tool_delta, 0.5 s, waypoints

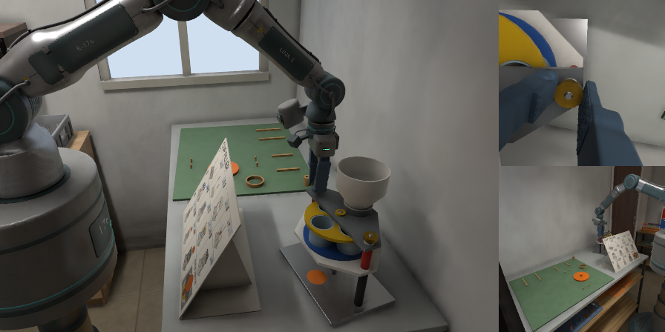R 166 513 829, -1 100 -1, -10 1 100, 27. Base. Camera 733, -1 49 87, 100 1 0

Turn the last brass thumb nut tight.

R487493500499499628496 B500500500
